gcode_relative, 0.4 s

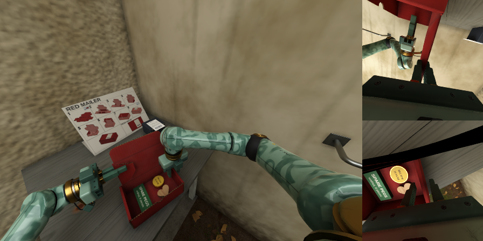R 464 -147 67, 4 1 -100, 16 -99 -1, 34. L 498 36 170, 16 -99 0, 99 16 -3, 7. Base. Head -26 34. Camera 161 -38 556, 75 -36 -56, -43 -90 0

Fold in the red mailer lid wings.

T1 G91 G1 X-12.0 Y-7.3 Z34.8 A3.4 B-2.2 C0.5 S34.4
T2 G91 G1 X-0.6 Y0.1 Z-0.4 A0.0 B0.0 C0.0 S5.1
